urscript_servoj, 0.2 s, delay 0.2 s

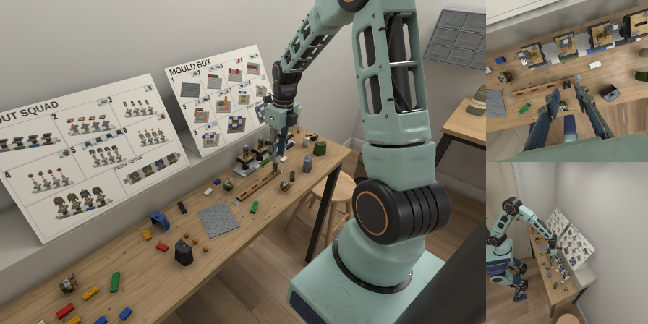R joints 24 28 1 109 1 43 -29, 457 -178 101, 1 1 -100, 10 -100 -1, 36. Torso joints 385. Base. Camera -35 394 635, 60 -51 -61, -64 -77 1
servoj([0.4117, 0.4855, 0.0112, 1.9021, 0.0089, 0.7531, -0.5049])
rq_move(188)
set_torso([0.385])
set_base([0.000, 0.000, 0.0000])

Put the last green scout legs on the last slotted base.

servoj([0.4094, 0.5541, 0.0111, 1.9169, 0.0087, 0.6703, -0.5038])
set_base([0.000, 0.000, 0.0001])
